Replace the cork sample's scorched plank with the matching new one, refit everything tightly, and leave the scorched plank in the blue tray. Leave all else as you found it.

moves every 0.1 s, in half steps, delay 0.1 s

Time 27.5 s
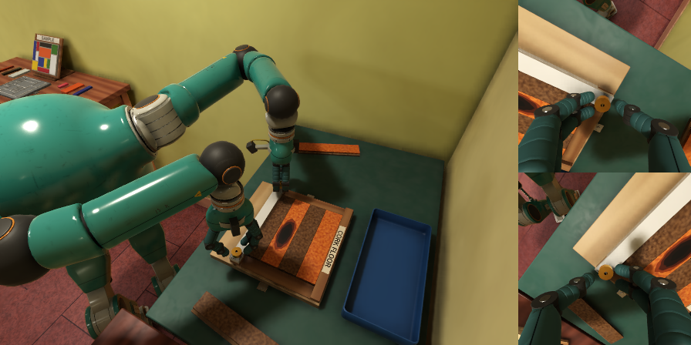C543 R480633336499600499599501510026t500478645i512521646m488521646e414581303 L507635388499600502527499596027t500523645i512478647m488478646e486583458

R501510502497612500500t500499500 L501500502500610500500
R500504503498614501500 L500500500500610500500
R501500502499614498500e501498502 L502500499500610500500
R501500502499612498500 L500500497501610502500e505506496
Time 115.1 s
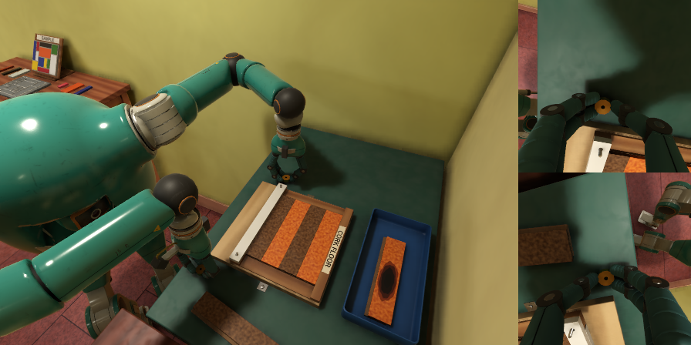C543 R461642330500600499422500562015t500483645i512515646m488516646e403586282 L512641401499600501595501469014t500516645i512486646m488484646e477589465

R500484500 L498454497501458502500t500492497m500507498
R500484500500498500500 L497472492501426502500i500506498
R503484500 L497488490500402500500t500491497i500507498m500508498
R503482500500496500500m500494498 L497494490500392500500
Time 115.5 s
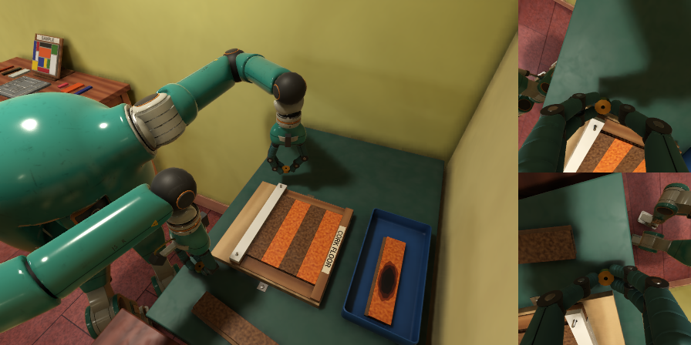C543 R461639330500600499421500562014t500484645i512515646m488515646e403584283 L512633399499600501598501520014t500516645i512486646m488484646e478586464

R502480503500494500500t500508497 L497494490500390500500
R504478502500494500500i500494498 L497494490501390502500t500493497i500506498m500506498
R506478501500494500500m500493498 L497494490501390502500t500494497i500505498m500505498e505472494
R508482501500490500500 L497494490502390499500t500495498i500504499
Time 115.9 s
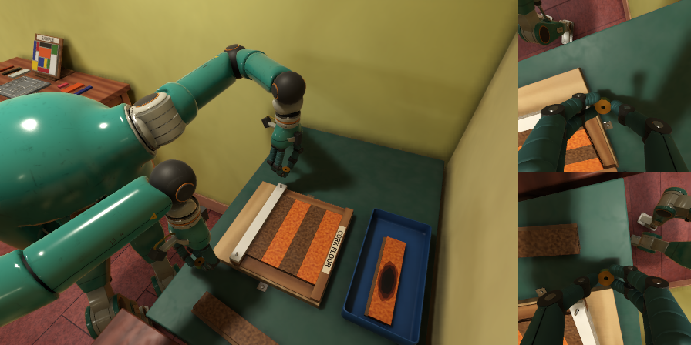C543 R461635330500600499419500558014t500484645i512515646m488515646e404582284 L511632397498600501561500579014t500516645i512486646m488484647e479581463

R512484503500482500500 L494494489502392499500
R520486507500474500500t500509497i500493498 L495494491500392500500t500493497i500505498
R526490508500468500500 L497494490500390500500t500492497i500506498m500506498e505492496
R526492508500466500500 L497496490500390500500e509506495
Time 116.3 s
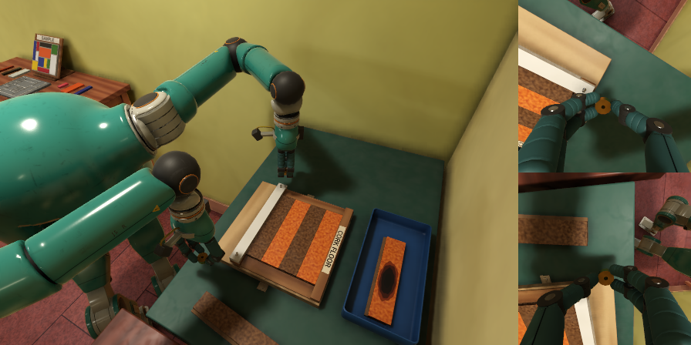C543 R465631331500600499411500545014t500484645i512515646m488515646e406580287 L510631395499600501484499599014t500516645i512486646m488484646e480578462

R526492508500466500500 L497498490500390500500t500491497i500507498m500507498e508502494
R526494508502466499500 L497500490501390502500
R526496508502468499500t500507497i500494498m500494498 L494502489501390502500t500492497e510502493
R525498506499468498500 L496502488500390500500i500506498e509510495
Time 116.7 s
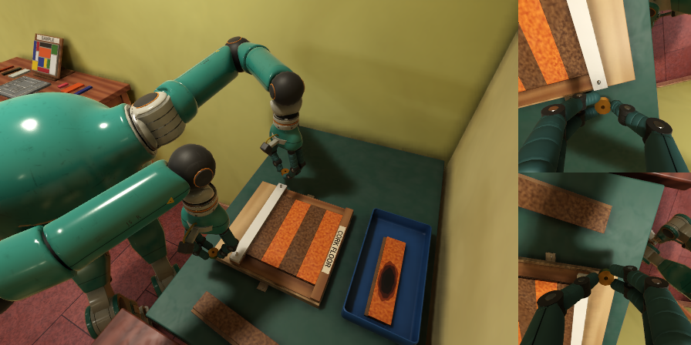C543 R471630333500600500402500521014t500484645i512515646m488515646e409580293 L510631393498600501417498556014t500516645i512486646m488484647e482578461

R525502506499468498500 L497504490500392500500t500494498i500505498m500506498
R525504506499470498500 L497504490502392499500
R522504506500472500500t500508497m500493498 L496504488502390499500t500495498i500504498m500505498e510502493
R519502505500476500500t500509497i500493498 L496502488500390500500e509512495
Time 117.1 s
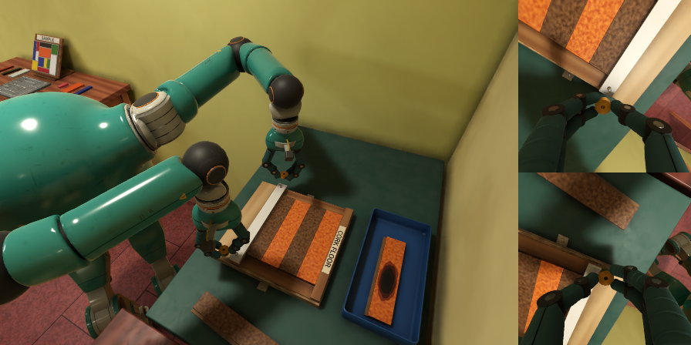C543 R476631334500600499400500495014t500484645i512515646m488515646e412580298 L509632390499600501405499468014t500516645i512486646m488484647e484577459

R515502506500482500500 L497504490500390500500
R511502504500484500500t500508497 L495504491501390502500t500493498i500505499
R510502503500486500500 L495504491501396502500t500491497i500506498m500507498
R511502501499486498500t500507498i500494498m500494498 L497502490500412500500i500507498e508506494
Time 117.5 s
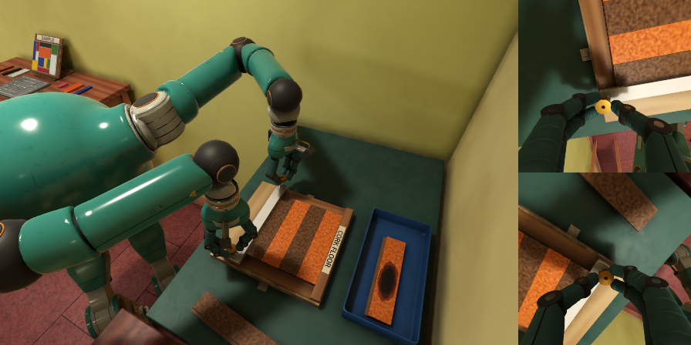C543 R479631335499600499401499484014t500484645i512515647m488515646e413580302 L508632388498600501450500414014t500516645i512486646m488484646e485576458

R511502504499488498500t500506498 L498502494502434499500t500492497i500506498e509516495
R507502502500494500500i500495498m500495498 L499500498500464500500t500493498m500506498
Rt500505498 L500500500t500494498i500505498
Ri500496498m500496499 Lt500495498i500504498m500505498
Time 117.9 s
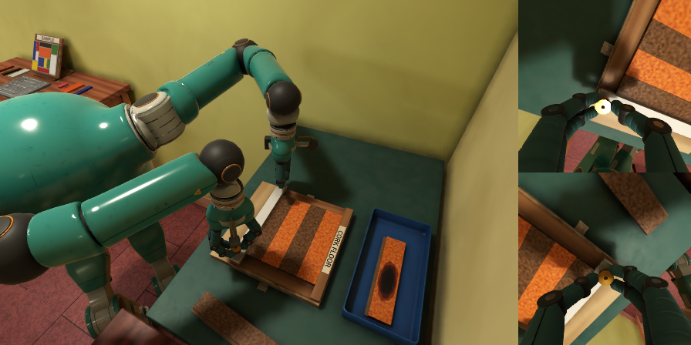C543 R481631336500600499403500477014t500483645i512515646m488515646e414580304 L507633387499600500487500401014t500516645i512486646m488484646e486578458

Lt500495498i500503499m500504499
R500502500t500507497i500495498m500495498 L499502498t500496498
R500506500t500508497m500494498 L499506498t500494498i500504499
R500508500t500508497i500494498m500493498 L499510496m500505498
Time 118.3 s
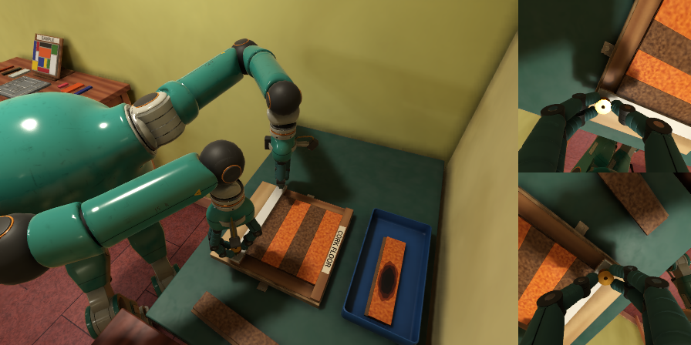C543 R481632336500600499403500477014t500483645i512515646m488515646e414580304 L507633387499600500487500401015t500517645i512486646m488484647e486578458

R500510500t500509497i500493498 L500510497t500493498
R500508500 L500508500t500494498
R500506500 L500506500
R500506500t500507497 L500506500
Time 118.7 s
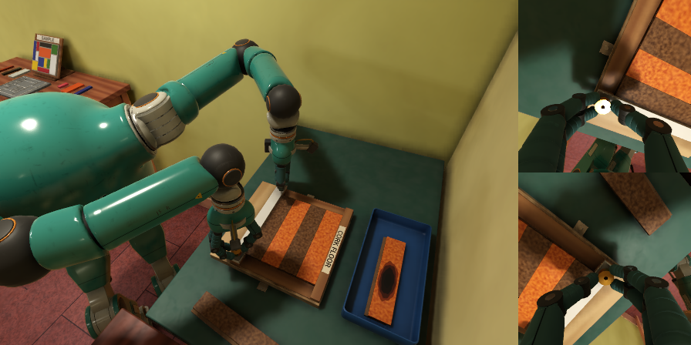C543 R481634336500600499403500477014t500484645i512515646m488515647e414581304 L507635387499600500487500401014t500516645i512485646m488484646e486578458

R499506498i500494498m500494498 L500506500
R499504498t500506498i500495498
R500502500m500495498
Rt500508497
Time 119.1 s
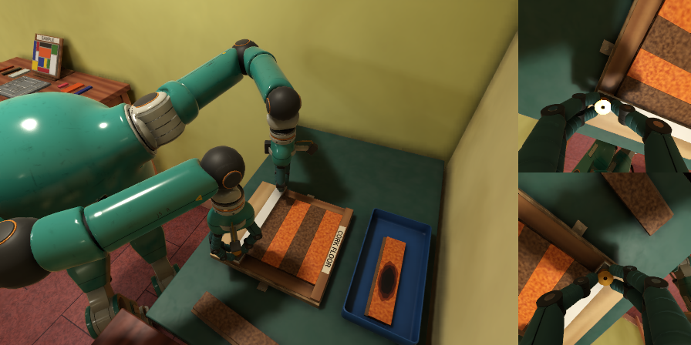C543 R481634336500600499403500477014t500483645i512514646m488515646e414582303 L507636387499600500487500401014t500516645i512485646m488484646e486579458

R500502500i500495498m500495498
Rt500509497m500494498
R500502500500514500500 L499504498500514500500
R500502500500556500500m500495498e500496500 L499504498500558500500
R499502498500596500500t500508497 L500502500500598500500
R499502498502614499500 L498502501500614500500i500506498
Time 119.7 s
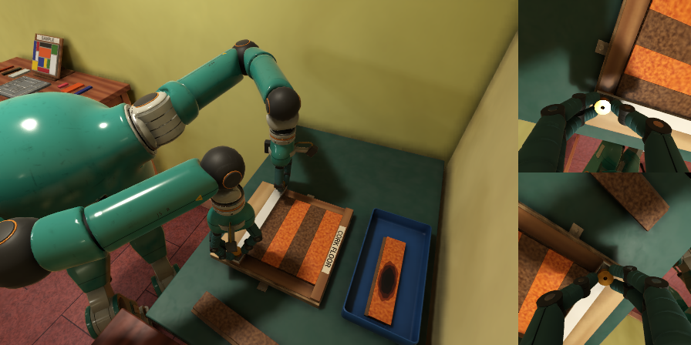C543 R481634336500600499401500515014t500483645i512514646m488514646e414581303 L507636387499600501450500413014t500516645i512486646m488484646e487580457

R499502498502616499500e498498494 L498502501498616501500t500494498
R499502498500616500500i500496499 L500502503498616501500m500506498
R499502498500616500500 L501502502497616500500
R499502498500616500500e498498497 L501502502499616498500m500505499
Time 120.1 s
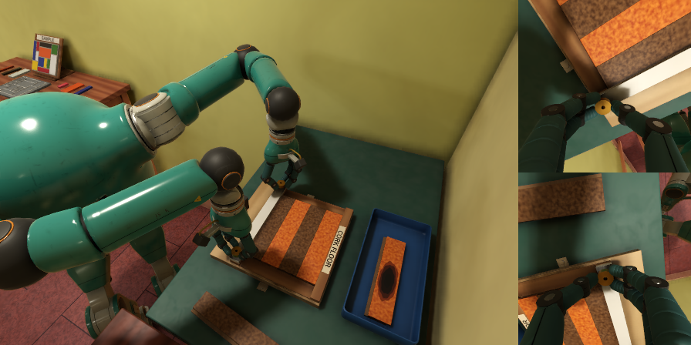C543 R480635335500600499439501579014t500483645i512514646m488515646e413581303 L507636387499600501404499471014t500516645i512486646m488485646e487584458

R497502500500616500500 L501502502500616500500
R497502500500618500500 L502502503500616500500e500508500
R497502500500618500500 L502502503500616500500i500503499m500504499
R497502500500616500500e498496497 L502502503500616500500
